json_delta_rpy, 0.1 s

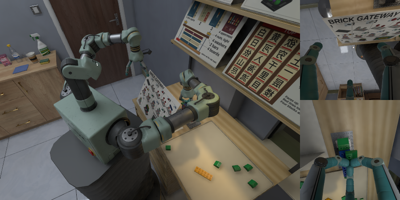R 602 -151 134, 15 -4 -99, 49 -86 11, 4, tips 0 -10 132, 8 5 133, -9 5 133. L 483 182 336, 0 0 -100, 0 -100 0, 142, tips 0 82 147, 71 -41 147, -71 -41 147. Base. Camera -127 -508 944, 51 51 -70, 65 -76 -8

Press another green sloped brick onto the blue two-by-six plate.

{"right": {"rotation": {"roll": 0.0, "pitch": 0.0, "yaw": -0.3}, "grip": 0.00}}
